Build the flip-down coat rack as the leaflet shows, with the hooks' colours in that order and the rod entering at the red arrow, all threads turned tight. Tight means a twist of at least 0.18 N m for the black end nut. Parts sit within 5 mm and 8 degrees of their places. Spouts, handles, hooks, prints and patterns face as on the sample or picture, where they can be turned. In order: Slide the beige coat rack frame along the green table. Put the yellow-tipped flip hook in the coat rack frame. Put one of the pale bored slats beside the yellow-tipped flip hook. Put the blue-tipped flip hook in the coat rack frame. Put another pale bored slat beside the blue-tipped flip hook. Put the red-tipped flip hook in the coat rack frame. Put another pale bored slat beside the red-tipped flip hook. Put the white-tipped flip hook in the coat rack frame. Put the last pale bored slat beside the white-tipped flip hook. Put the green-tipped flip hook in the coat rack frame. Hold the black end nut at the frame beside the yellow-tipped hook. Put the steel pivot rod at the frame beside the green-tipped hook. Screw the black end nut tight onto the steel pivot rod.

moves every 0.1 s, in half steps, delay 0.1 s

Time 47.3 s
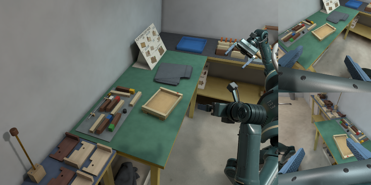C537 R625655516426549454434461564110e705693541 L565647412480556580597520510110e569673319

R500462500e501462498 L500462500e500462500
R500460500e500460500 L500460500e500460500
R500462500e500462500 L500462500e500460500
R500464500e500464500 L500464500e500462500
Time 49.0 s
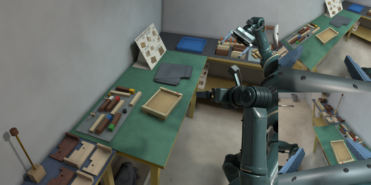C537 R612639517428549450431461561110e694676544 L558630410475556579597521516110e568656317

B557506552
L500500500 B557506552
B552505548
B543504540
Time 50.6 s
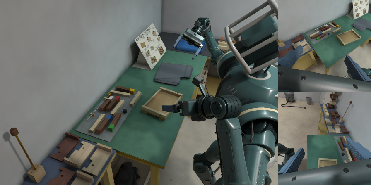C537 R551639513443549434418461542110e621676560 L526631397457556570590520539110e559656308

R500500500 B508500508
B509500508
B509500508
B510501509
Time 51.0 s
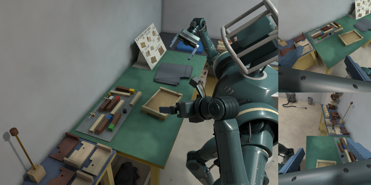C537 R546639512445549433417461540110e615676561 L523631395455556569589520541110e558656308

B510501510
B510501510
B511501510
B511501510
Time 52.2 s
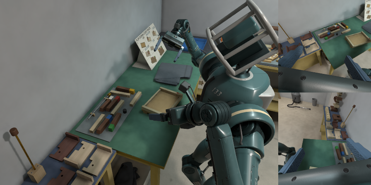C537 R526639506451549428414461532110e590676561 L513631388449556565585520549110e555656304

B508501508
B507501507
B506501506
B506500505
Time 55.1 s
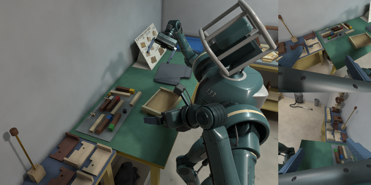C537 R517640503455550426412461527109e578676561 L509631385447556563583520552110e554656302

R504578500522472490460
R506598501526464487460
R506608501529460485460
R506612501533460486467e507478510
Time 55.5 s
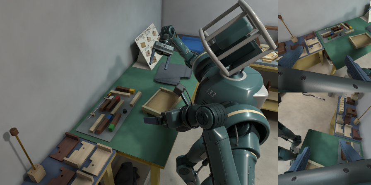C537 R518656503474564428406465503073e579678560 L509631385447556563583520552110e554656302

R507612503532460488500e513452519
R505612502533460491500e508444521
R504612506535458496500
R501610507535458501500
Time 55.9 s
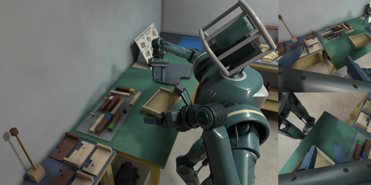C537 R519681504501581441408477467040e581669563 L509631385447556563583520552110e554656302

R501610507534460502500e470508497
R501610507533460504500e467544485
R501608507532460506500e472556479
R499596506530464507500
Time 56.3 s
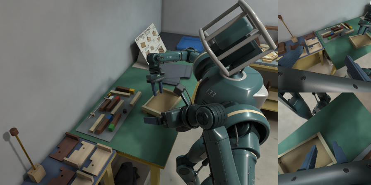C537 R519705505514593466424488436040e575670563 L509631385447556563583520552110e554656302

R499580506526470505500
R499558506518480504500
R498538504512488503500
R499518502506494501500
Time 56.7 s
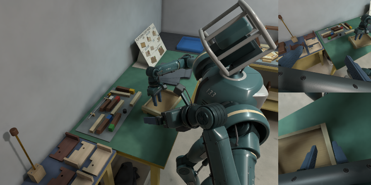C537 R519723506515598487441498419040e571678559 L509631385447556563583520552110e554656302

hold
hold
hold
R491512500500500500494
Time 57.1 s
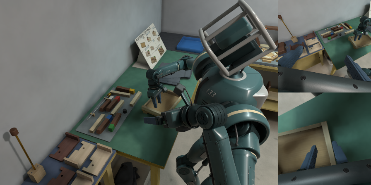C537 R519725506515598491444501417040e570680558 L509631385447556563583520552110e554656302

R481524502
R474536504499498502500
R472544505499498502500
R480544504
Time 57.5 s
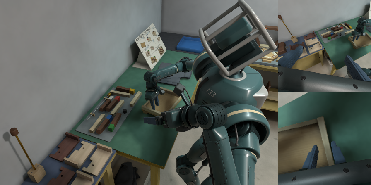C537 R515731507514599490444500417034e569682556 L509631385447556563583520552110e554656302

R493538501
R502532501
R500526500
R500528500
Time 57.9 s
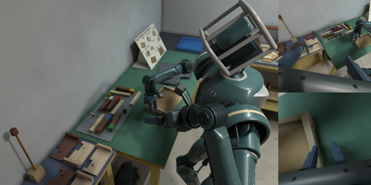C537 R513736507514599491445501417034e568685554 L509631384447556563583520552110e554655302

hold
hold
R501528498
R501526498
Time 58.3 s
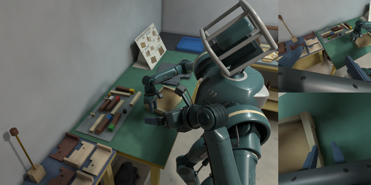C537 R513737507515599493445502417035e567685554 L509631384447556563583521552110e554656302

R501516498
R501504498
R501486498
R501466494e503494503
R505450494e499488506
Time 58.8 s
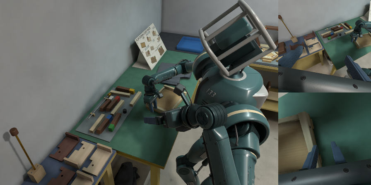C537 R513736507515599491444501417034e568685555 L509631385447556563583520552110e554656302

R510452492e497476512
R510462493e496472514
R508474493e495478511
R504486495
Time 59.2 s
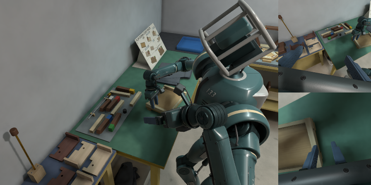C537 R515726506514599491444500417034e567681557 L509631385447556563583520552110e554655302

hold
hold
hold
R507502508
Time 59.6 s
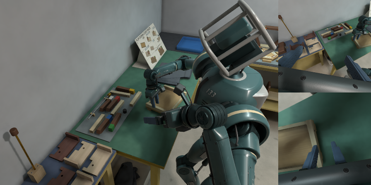C537 R516724505514599490444500417034e567679557 L509631385447556563583520552110e554656302

R515504516
R524506524500502500500
R527508528
R523506526500502500500
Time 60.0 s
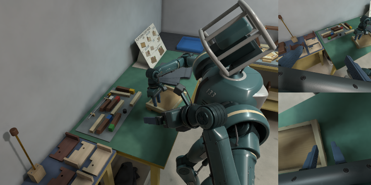C537 R519725509514599490444500417034e571675560 L509631385447556563583520552110e554656302

R516504518
R509502509
hold
hold
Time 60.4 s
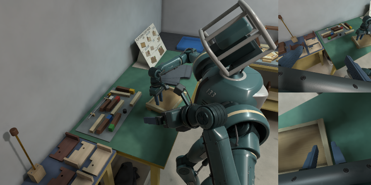C537 R523726513514598490443500418034e575669563 L509631385447556563583520552110e554656302

hold
R497514503
R493528506
R492542507
R490550508500502500500
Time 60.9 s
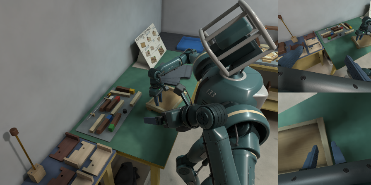C537 R522729513514598490443500418034e575670563 L509631385447556563583520552110e554656302

R493546506
R499538502
R500530500
R500526500
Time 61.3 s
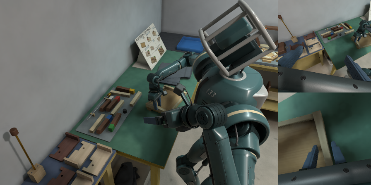C537 R520739514514598490442500418034e575675561 L509631385447556563583520552110e554656302

R500516500
hold
hold
hold
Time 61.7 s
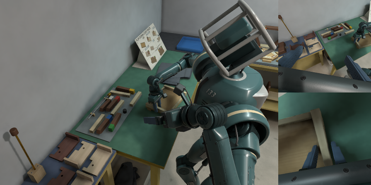C537 R520742514514598490442500418034e576676560 L509631385447556563583520552110e554656302

R499498502500500500466
hold
R500500500
hold
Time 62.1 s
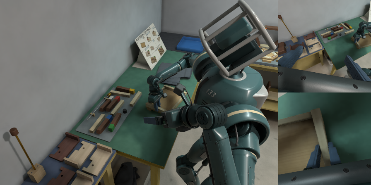C537 R520742514514598490442500418018e576676560 L509631385447556563583520552110e554656302

hold
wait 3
R497500492
R492500479501498498500
R484500462501494498500
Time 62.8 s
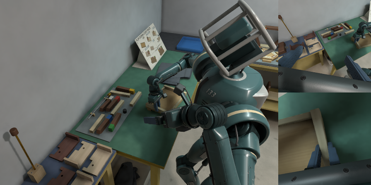C537 R520742513514598490443499418018e575676560 L509631385447556563583520552110e554656302

R478502446501490498500
R473502435501490498500
R471502429503490499500
R471502429501490498500
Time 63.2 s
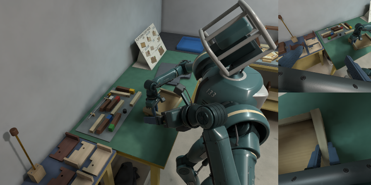C537 R515742501515598490449499414018e568686554 L509631385447556563583520552110e554656302

R471502429500490500500e450546446
R471500429501490498500
R472500428501490498500
R471500429502490501500e439510455
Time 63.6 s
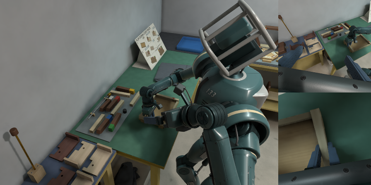C537 R509742486516598492456500410018e557695543 L509631385447556563583520552110e554656302

R471500429502490501500e438500458
R471500429500490500500e436494458
R471500429501490498500e441496451
R471500429501488498500e448504441
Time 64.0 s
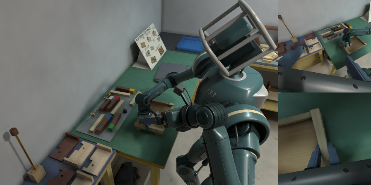C537 R503742471516598493463500407018e544696534 L509631385447556563583520552110e554656302

R471502429500488500500
R471502429500488500500
R471502429501490498500
R472502428500490500500
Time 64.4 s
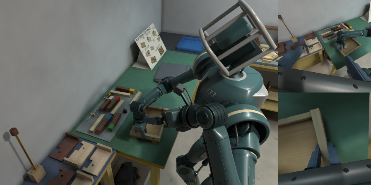C537 R497742456517598495471500404018e534697521 L509631385447556563583520552110e554655302

R472502430500488500500
R472504430500488500500
R472504432500490500500e473492428
R476504441501492498500e481494436
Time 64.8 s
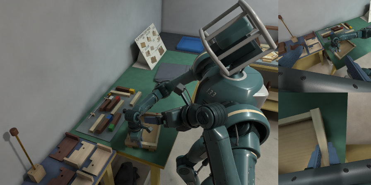C537 R491742441517599496479500402018e526695506 L509631385447556563583521552110e554655302

R485504456500494500500
R491506476500496500500
R496506489
hold
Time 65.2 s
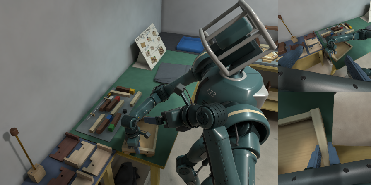C537 R487742432517599497483500401018e523693496 L509631385447556563583521552110e554656302

hold
hold
R500500500
hold
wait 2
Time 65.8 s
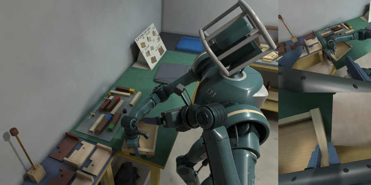C537 R487742432517599497483500401018e522693495 L509631385447556563583520552110e554656302

R499500502500500500522
hold
hold
hold
hold
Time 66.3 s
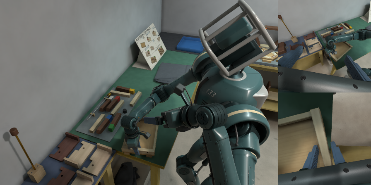C537 R487742432517599497483500401037e522693495 L509631385447556563583520552110e554656302

R502492501
R501478503
R499452502e484478510
R498430499e471456515
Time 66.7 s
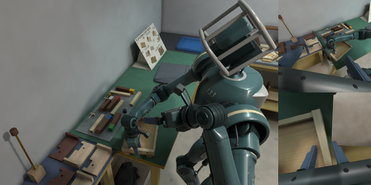C537 R487739432517599497483500401040e522693496 L509631385447556563583520552110e554656302

R498418499e464442516
R499418497e466436517
R498434499e471440515
R500454500e480454511
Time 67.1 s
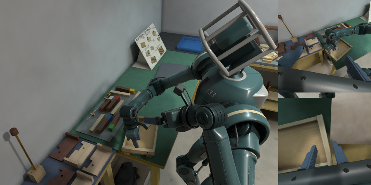C537 R487723433517599497483500401040e515681499 L509631385447556563583520552110e554656302

R501476498e489472506
R501492498
hold
R499500502
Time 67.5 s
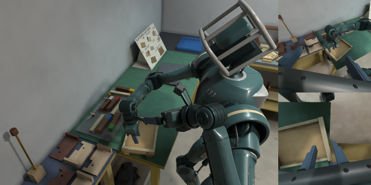C537 R487717432517599498483501401040e512674501 L509631385447556563583520552110e554656302

hold
R500500500
B500499498
B497495490
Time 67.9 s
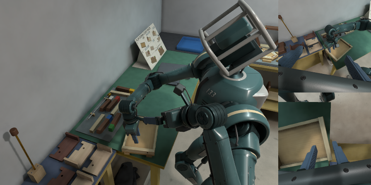C537 R487717433517598498483501401040e512674501 L509631385447556563583520552110e554655302

B493487476
B488480462
B485474451
B483471444
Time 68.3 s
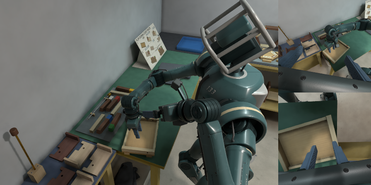C537 R491717444517598497477501403040e520674511 L509631395451556567586520546110e549656310

B482469442
B483471445
B485475452
B489480462
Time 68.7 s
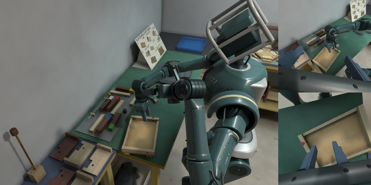C537 R503717474516598494460500408040e543675535 L512631423463556574593520531110e537655332

B493487475
B497495489
B501497494
B504494489
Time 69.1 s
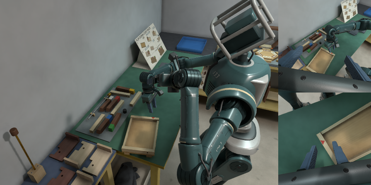C537 R510717488515598492453500412040e555675545 L516631436469557576595521523110e533655343

B506488480
B507483471
B509478462
B510474455
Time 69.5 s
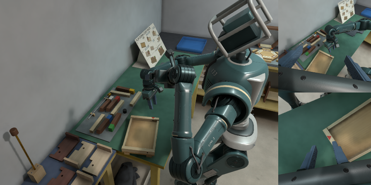C537 R512717498515598492448501414040e560675552 L514631445473556578596520518110e526656352

B512470450
B513467445
B514465441
B514464438
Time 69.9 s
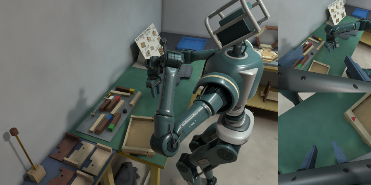C537 R519717526514599489436501423040e575675572 L514631473485556581598520503110e512656380

B514463436
B514462435
B514462436
B514464438
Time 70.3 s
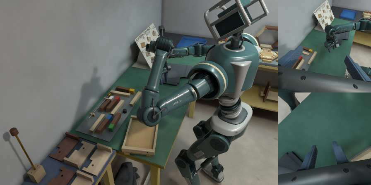C537 R535717559511598487422501437040e599675594 L520631509501556583597520484110e500655417

B514466442
B513468446
B511472451
B510476457
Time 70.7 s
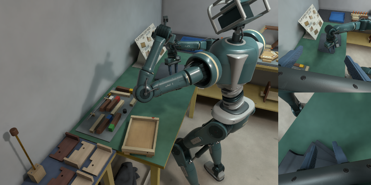C537 R556717587509598485412500452040e625675611 L532631541516556581592520468110e496655454

B508480465
B507484473
B505489481
B503494489
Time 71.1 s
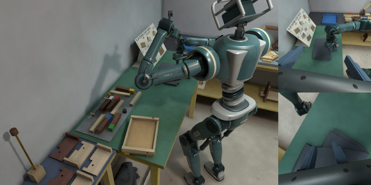C537 R571717603507598484408500462040e642675618 L542631559525556579588520457110e496655477

hold
hold
hold
hold
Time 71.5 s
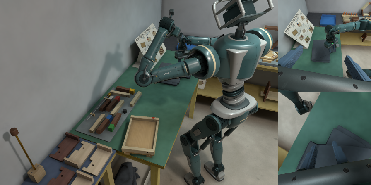C537 R574717605507598484407500464040e645675619 L544631562526556578587520456110e496655480

hold
L493512501499502502460
L481524502497506501460
L468542507495508502460
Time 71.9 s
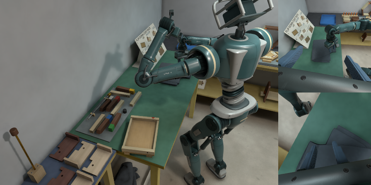C537 R574717605507598484407501463040e645675619 L543632562527557578587521455110e497656480

L456558511492512503460
L447570511491514505460
L440580512490516507460
L437584513489516506467
